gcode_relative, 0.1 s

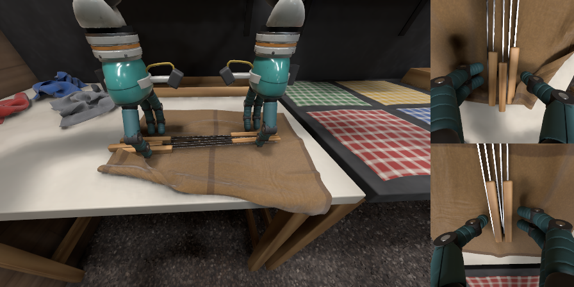R 450 -108 26, 0 0 -100, 100 1 0, 44, tips 0 -30 145, 12 31 147, -12 31 147. L 436 117 26, 1 -1 -100, -100 -2 -1, 56, tips 0 37 145, 12 -36 146, -12 -37 146. Base. Head -3 40. Camera 193 -4 211, 77 -4 -64, -5 -100 0

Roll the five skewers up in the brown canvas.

T1 G91 G1 X0.2 Y0.0 Z-1.8 A0.0 B0.0 C0.0 S47.9
T2 G91 G1 X0.0 Y0.1 Z-2.1 A0.0 B0.0 C0.0 S59.6
